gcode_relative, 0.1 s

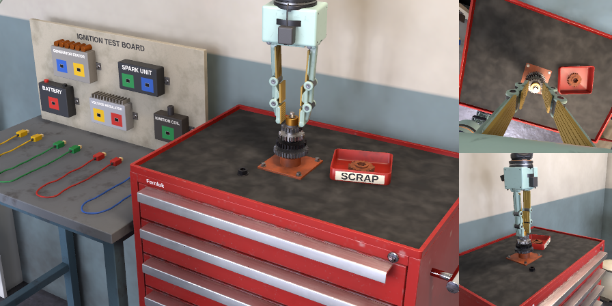R 750 -419 128, 0 0 -100, 17 -98 0, 40. Camera -540 -1106 693, 76 50 -41, 55 -84 -1

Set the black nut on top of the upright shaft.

G91 G1 X0.0 Y0.0 Z6.9
